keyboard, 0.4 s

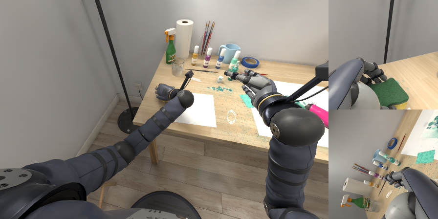R 236 248 353, -53 7 85, 81 32 48, 96, tips 15 -12 123, 21 106 124, 4 106 125, -13 107 122, -28 104 102. L 19 486 537, 15 72 68, 92 14 -36, 51, tips 15 -12 125, 21 -79 126, 4 -77 126, -13 -74 122, -27 -74 109. Camera 528, 0 77 64, 100 0 0

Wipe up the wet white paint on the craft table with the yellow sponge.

L> f17 w1 x15
